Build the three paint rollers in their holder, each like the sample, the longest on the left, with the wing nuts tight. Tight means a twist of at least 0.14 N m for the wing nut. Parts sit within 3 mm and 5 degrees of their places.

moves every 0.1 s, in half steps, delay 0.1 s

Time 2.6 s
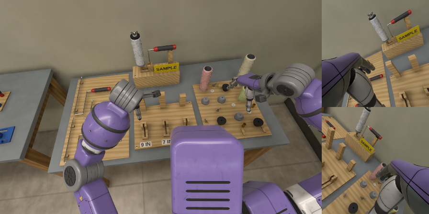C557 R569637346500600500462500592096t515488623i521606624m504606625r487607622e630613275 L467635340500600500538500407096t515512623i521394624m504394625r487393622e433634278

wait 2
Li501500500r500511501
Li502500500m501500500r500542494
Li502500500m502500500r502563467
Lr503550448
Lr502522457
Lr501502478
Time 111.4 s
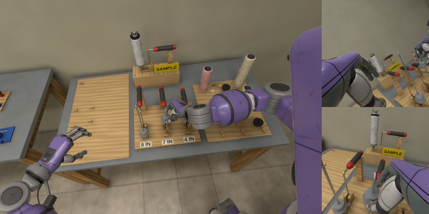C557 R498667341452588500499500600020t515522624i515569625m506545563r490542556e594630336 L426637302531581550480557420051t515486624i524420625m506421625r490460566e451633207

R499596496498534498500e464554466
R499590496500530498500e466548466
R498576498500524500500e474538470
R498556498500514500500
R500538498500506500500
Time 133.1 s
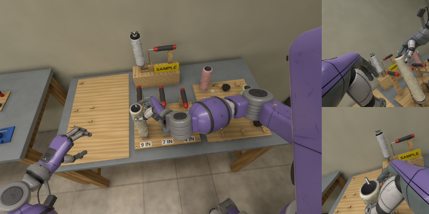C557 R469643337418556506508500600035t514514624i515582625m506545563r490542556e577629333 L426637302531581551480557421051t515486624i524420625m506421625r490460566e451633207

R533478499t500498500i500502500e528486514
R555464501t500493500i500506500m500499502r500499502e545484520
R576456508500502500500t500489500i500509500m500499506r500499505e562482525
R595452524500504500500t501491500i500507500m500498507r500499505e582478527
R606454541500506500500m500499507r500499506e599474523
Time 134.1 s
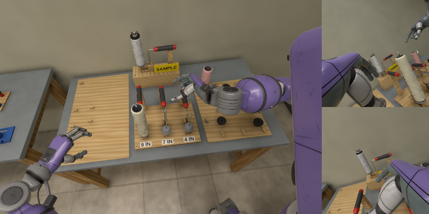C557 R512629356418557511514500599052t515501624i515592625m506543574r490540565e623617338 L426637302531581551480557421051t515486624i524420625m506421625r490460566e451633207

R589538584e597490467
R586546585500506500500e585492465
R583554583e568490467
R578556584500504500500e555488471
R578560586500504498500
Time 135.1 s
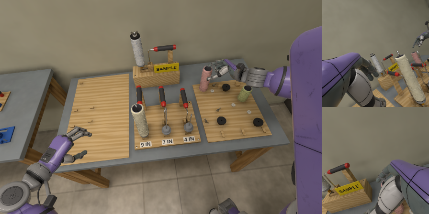C557 R554655400420557517521501598052t515501624i515592625m506543574r490540565e648615326 L426637302531581551480557421051t515486624i524420625m506421625r490460566e451633207

R562552574500504498500e481504512
R534540554502504500500e477510514
R506532530e475516511
R494516511e484512507
Re493506503
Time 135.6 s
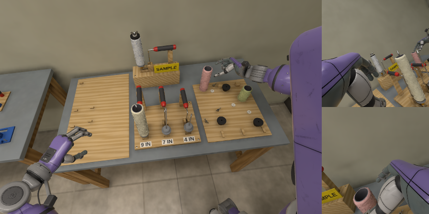C557 R566668417420557519523500597052t515501624i515592625m506543574r490540565e643617329 L426637302531581551480557421051t515486624i524420625m506421625r490460566e451633207

hold
hold
R485512503498502498500t500502500i500498500
R470522506t500504500i500496500
R464524507t500504500i500496500
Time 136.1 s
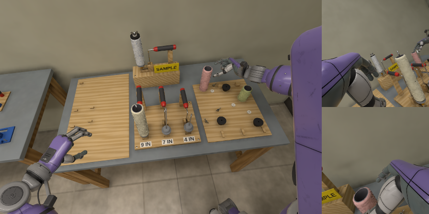C557 R564670418421558519524500597050t515502624i515591625m506543574r490540565e640620330 L426637302531581551480557421051t515486624i524420625m506421625r490460566e451633207

R472520508t500504500i500496500
R476516507t500504500i500496500
R481516504t500504500i500496500
R487510501t500504500i500495500
Rt500504500i500495500
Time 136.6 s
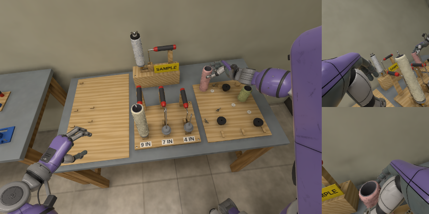C557 R557674419421558519524500597042t515508624i515585625m506543574r490540565e635623332 L426637302531581550480557420051t515486624i524420625m506421625r490460566e451633207

Rt500504500i500495500
Rt500504500i500495500
Rt500499500i501500500
Rt501504500i501495500
Rt501510499i501490499m500500497r500500498
R500498500t501515498i501486498r500500497
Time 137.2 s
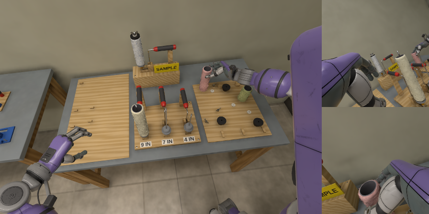C557 R557675419421558520524500597036t515511625i515580626m506543574r490540565e634624332 L426637302531581551480557421051t515486624i524420625m506421625r490460566e451633207

R500482502m500500497
R500464500t501516498i501484497m500500497r500500497
R497446493i501484498m500500497r500500497
R493434484m500500497
R486412468m500500497r500500497
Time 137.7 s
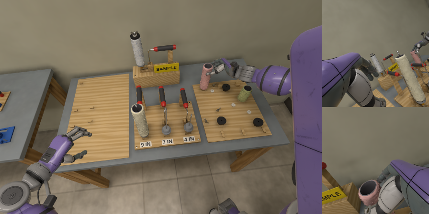C557 R556666418421558520524500597033t515513624i515578625m506544569r490540561e638618332 L426637302531581551480557421051t515486624i524420625m506421625r490460566e451633207

R479400453
R473394441m500500497r500501497e532456492
R469396434e526458493
R466404429e517466495
R461404422m500501498r499501499
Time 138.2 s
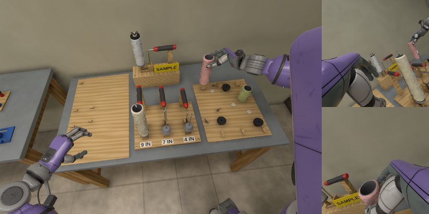C557 R551643406421558520524500597033t515513624i515578626m506544565r490541557e645610330 L426637302531581551480557421051t515486624i524420625m506421625r490460566e451633207

R456414415
R453422413
R446428407
R442436404e462484525
R437444401e446484532
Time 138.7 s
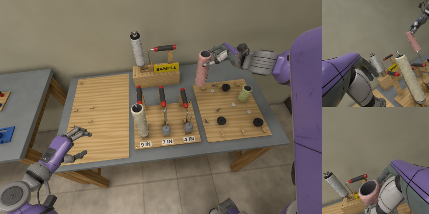C557 R538618381421558520524500597034t515513624i515578626m506545563r489542556e641603333 L426637302531581551480557421051t515486624i524420625m506421625r490460566e451633207

R435448403e427486536
R428452403e410486538
R424458406e394482537
R416460411e377476531
R410464420e369474522
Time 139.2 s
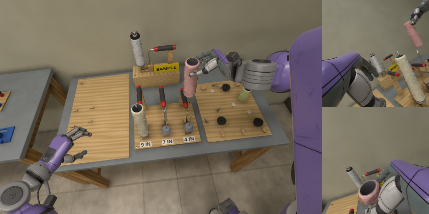C557 R522606357421558520524500597034t515513624i515578626m506545563r489542556e623600341 L426637302531581551480557421051t515486624i524420625m506421625r490460566e451633207

R406466433e367472509
R409476448e384478500
R437502468e422494494
R470530488e466512495
R490554498e496528499
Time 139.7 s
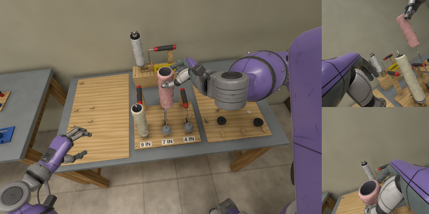C557 R499600341421558519524500597034t515513624i515578626m506545563r489542556e593595343 L426638302531581550480557420051t515486624i524420625m506421625r490460566e451633207

R498576500e504542499
R500596500e509554498
R498614500e511562496
R498622500e510566492
R498616500e509576486
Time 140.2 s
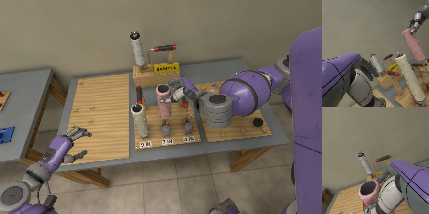C557 R498623341421558519524500597034t515513624i515578626m506545563r489542556e594607343 L426638302531581550480557420051t515486624i524420625m506421625r490460566e451633207

R498598498t500515498r500501500e510576482
R498578498e508570481
R500554500e508556481
R500538500
R500520500
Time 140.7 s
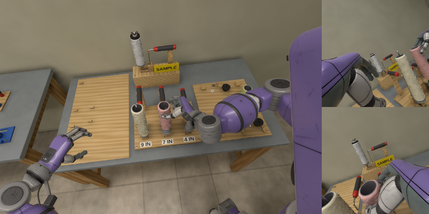C557 R497647341421558519524500597034t514513624i515578626m506545563r489543556e596625338 L426638302531581550480557420051t515486624i524420625m506421625r490460566e451633207

hold
hold
hold
R502502500500500502500
R504506499501500504500e509516494
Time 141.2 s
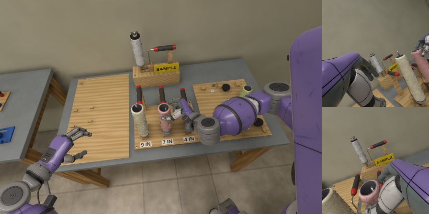C557 R497649341421558519524500597034t514513624i515578626m506545563r489543556e597627338 L426637302531581551480557421051t515486624i524420625m506421625r490460566e451633207

R507510497501500506500e512524490
R504510499e510520492
R500510500e504516493
R500510500e502514492
R500512498
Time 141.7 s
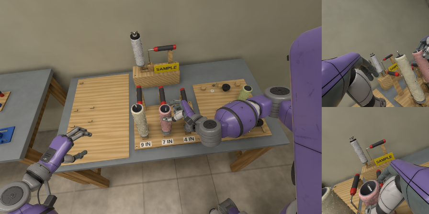C557 R498652341419555520524501597034t514513624i515578626m506545563r489543556e599632335 L426637302531581551480557421051t515486624i524420625m506421625r490460566e451633207

R500512500
R500512500
R500512500
R500512500
R500512500
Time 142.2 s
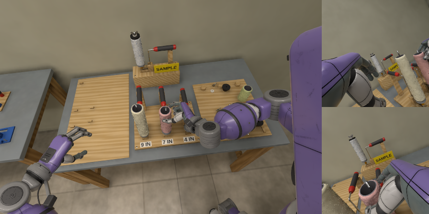C557 R498655340419555520524501597034t514513624i515578626m506545563r489543556e599634335 L426637302531581551480557421051t515486624i524420625m506421625r490460566e451633207

R500508500
R500504500
hold
hold
Rt502513499i502487498
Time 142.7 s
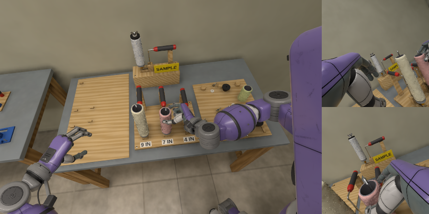C557 R498657340419555520524501597034t514513624i515578626m506545563r489543556e600635334 L426637302531581551480557421051t515486624i524420625m506421625r490460566e451633207

R500498500t501505500i501494500
Rt500499500i500501500
R502496498
R513488497t500499500i500502500
R529480496500502500500t500498500i500502500
R554476497500508500500t500496500i500505500m500500501e533488507
R573476503500514500500t500491500i500510500m500499505r500498504e545500499
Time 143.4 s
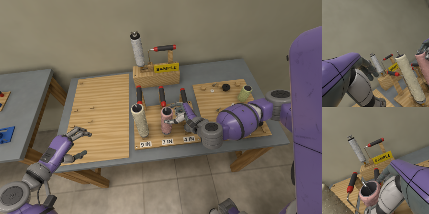C557 R503653340419555521525501597038t514510624i515582626m506545563r489543556e604633335 L426637302531581551480557421051t515486624i524420625m506421625r490460566e451633207

R594484520500522500500i500510500m500500506r501497506e566510489
R605496536500528500500m500500506r501497507e577508483
R611506548500530500500t501498500m500500506r500499506e585508475
R605514553500530498500m500499505e583506472
R603520556500532498500e578506469
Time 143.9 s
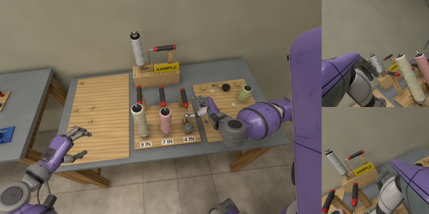C557 R529652349426555538546501589052t515501624i515592626m506544572r490540565e625635330 L426637302531581551480557421051t515486624i524420625m506421625r490460566e451633207

R602522558500534500500e571508466
R602526558500538500500e562520456
R600528558500540500500e549530449
R599534553500540498500e540536445
R602542550500540498500e537542440
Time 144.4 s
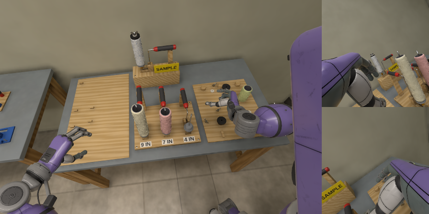C557 R557658365442556559572501569052t515501624i515592626m506543574r490540565e641640318 L426637302531581551480557421051t515486624i524420625m506421625r490460566e451633207

R603546546500536498500e536540434
R600548539500530500500e533536429
R603552536500526500500e532534423
R606554532500524498500e530528427
R604552532500522498500e524522434
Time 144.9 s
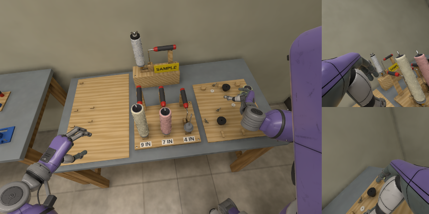C557 R586671377462557573589501546052t515501624i515593626m506543574r490540565e651649300 L426637302531581551480557421051t515486624i524420625m506421625r490460566e451633207

R602552531500520500500e515522438
R598552529500520500500e504524442
R588550527500518500500e497524456
R554538526500514500500
R522528523500508500500
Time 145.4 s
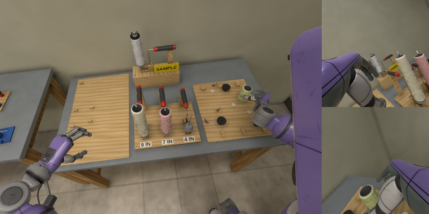C557 R610683384474557578595500532052t515501624i515593626m506543574r490540565e653653288 L426637302531581551480557421051t515486624i524420625m506421625r490460566e451633207

R503514517
hold
hold
hold
R495512513500502500500t500505500i500497500
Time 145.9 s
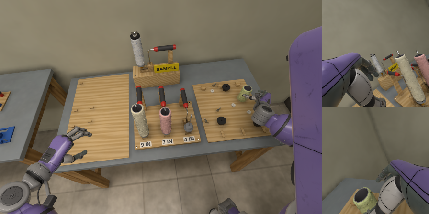C557 R613687387477557579596500528052t515501624i515593626m506543574r490540565e651655289 L426637302531581551480557421051t515486624i524420625m506421625r490460566e451633207

R490522529
R489524532t500505500i500497500
R492520527t500505500i500497500
R494518521t500505500i500497500
R494514519t500504500i500497500
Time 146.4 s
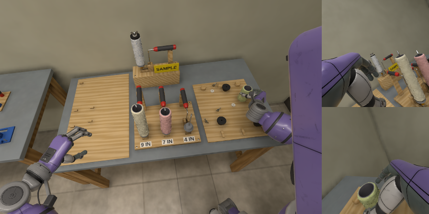C557 R611692395477557579596500527042t515509624i515588626m506543574r490540565e644658293 L426637302531581550480557420051t515486624i524420625m506421625r490460566e451633207

R498508512t500504500i500497500
Rt500504500i500497500
Ri500497500
R500500500t500503500i500497500
Rt500503500i500496500
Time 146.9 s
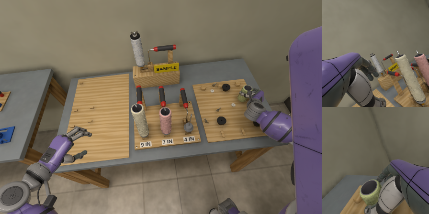C557 R611693396477557579596500527035t515514624i515583626m506543574r490540565e643658293 L426637302531581551480557421051t515486624i524420625m506421625r490460566e451633207

Rt500498500
Rt500502500
R500498500t501509499i501493499m500500498r500501498
R500482500t501516498i501488499m500500497r500500497e509490506
R498464500m500500497
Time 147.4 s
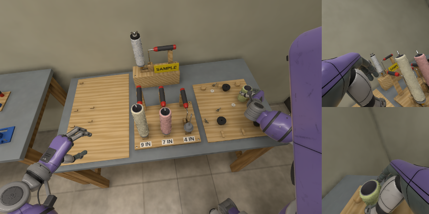C557 R611692396477557579596500527033t515515624i515581625m506543572r490541564e643658294 L426637302531581551480557421051t515486624i524420625m506421625r490460566e451633207

R489452494500496498500t501516498i501485498m500500497r500500497
R474444488500492500500m500500497r500500497
R449430479500488500500m500500497e508488512
R428420473500484500500m500500497r500501497e498490518
R417414468500482500500e489496524
